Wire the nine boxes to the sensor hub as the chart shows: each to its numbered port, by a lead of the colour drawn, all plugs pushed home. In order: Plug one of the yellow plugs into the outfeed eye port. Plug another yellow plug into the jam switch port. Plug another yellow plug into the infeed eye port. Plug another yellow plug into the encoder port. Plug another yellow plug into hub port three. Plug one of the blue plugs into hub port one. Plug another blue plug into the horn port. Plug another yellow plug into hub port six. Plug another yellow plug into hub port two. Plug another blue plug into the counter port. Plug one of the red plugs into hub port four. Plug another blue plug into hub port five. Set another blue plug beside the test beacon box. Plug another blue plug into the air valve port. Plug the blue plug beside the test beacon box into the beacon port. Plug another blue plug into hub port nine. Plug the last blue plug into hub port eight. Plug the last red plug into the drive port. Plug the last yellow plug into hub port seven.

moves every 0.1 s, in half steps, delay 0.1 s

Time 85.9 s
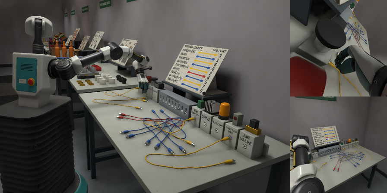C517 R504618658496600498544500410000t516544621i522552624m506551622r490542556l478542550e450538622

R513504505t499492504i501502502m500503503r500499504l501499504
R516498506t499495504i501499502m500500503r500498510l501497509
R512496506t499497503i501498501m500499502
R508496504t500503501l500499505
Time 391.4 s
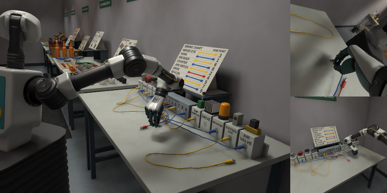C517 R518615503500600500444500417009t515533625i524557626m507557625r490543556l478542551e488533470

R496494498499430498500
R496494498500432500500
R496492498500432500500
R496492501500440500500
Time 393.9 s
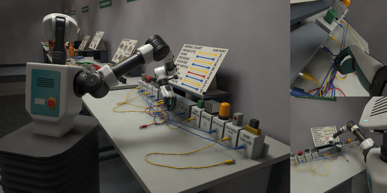C517 R542614558500600500545500411009t515533625i524557626m507557625r490543556l478542551e514523515

B500500500
hold
hold
hold
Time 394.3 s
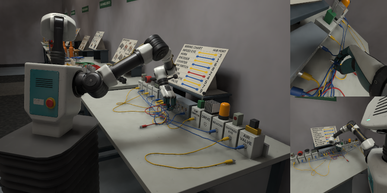C517 R542614557500600500545500411009t515533625i524557626m507557625r490543556l478542551e515523516

R497494500
R499492498
R516494506500504500500
R540498516498506504500
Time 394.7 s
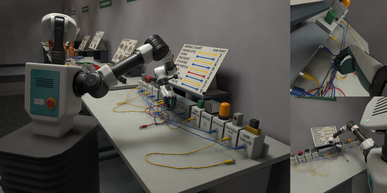C517 R543614558500600500545500410009t515533625i524557626m507557625r490543556l478542551e515523516

R552510522496508505500
R554520521498508504500
R534526513500506503500i497488495
R513524505
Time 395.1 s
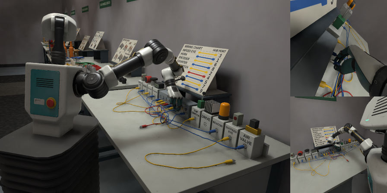C517 R553617562496600498539499408009t515533625i524557626m507557625r490543556l478542551e515528524

R499514498
hold
R496498498
hold
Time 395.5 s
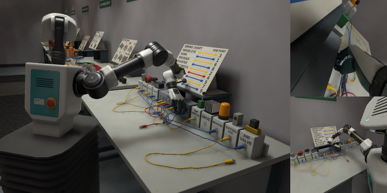C517 R554620563496600498539500408009t515532625i524556625m507557625r490543556l478542551e515531526

hold
R499494496502500499500
R501492494
hold
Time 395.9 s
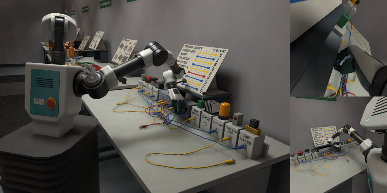C517 R554620563496600498539500408009t515532625i524556625m507557625r490543556l478542551e515531526

R502494499
R504496502
R507496503
R507496503
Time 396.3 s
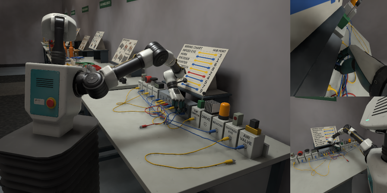C517 R555620563496600499539500408009t515532625i524556625m507557625r490543556l478542551e515531525

R507496503
hold
hold
hold
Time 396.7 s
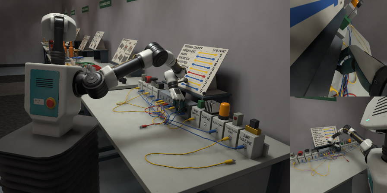C517 R556620563496600498539500408009t514532625i524556625m507557625r490543556l478542551e515532526

hold
R503496500t506528489i497487495m498487494
R504496502t506529488i497486494
R507496503m499487493
R508496504
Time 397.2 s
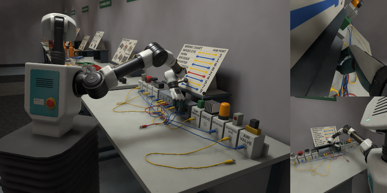C517 R556620563496600498539500408009t513533625i523556625m505557625r490543556l478542551e515532527

R511496505
R512496506
R512496506
R509496506
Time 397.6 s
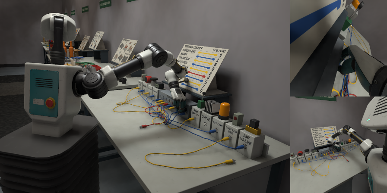C517 R557620564496600498539500408008t513533625i524556625m506557625r490543556l478542551e515533528

hold
hold
Rt508529488
R507496503502500496500
R501496502503500493500
